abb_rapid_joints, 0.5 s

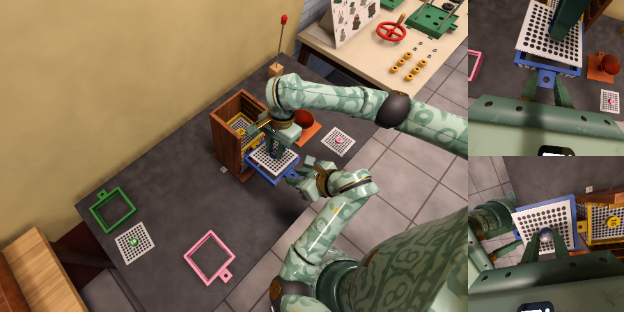R joints 77 8 -60 70 123 -135 16, 518 -27 267, -13 12 -99, 99 2 -12, 26. L joints 42 1 -63 113 54 -145 120, 434 -27 221, 64 0 -77, 0 -100 0, 31. Torso joints 365. Base. Camera 344 296 895, 35 -32 -88, -69 -72 -1
T_ROB_R: MoveAbsJ [77.0,7.8,-60.2,70.3,122.6,-134.8,15.9], vmax, fine, tool0;
T_ROB_R: g_MoveTo 26.3;
T_ROB_L: MoveAbsJ [41.6,0.8,-63.1,113.4,54.4,-144.7,119.5], vmax, fine, tool0;
T_ROB_L: g_MoveTo 31.0;
Set_torso [365.3];
Set_base [0.0,0.0,0.0];

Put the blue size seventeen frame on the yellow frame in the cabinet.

T_ROB_R: MoveAbsJ [74.8,7.1,-59.5,68.3,118.9,-133.2,13.0], vmax, fine, tool0;
T_ROB_R: g_MoveTo 13.3;
T_ROB_L: MoveAbsJ [41.6,0.8,-63.2,113.5,54.3,-144.7,119.5], vmax, fine, tool0;
T_ROB_L: g_MoveTo 16.0;
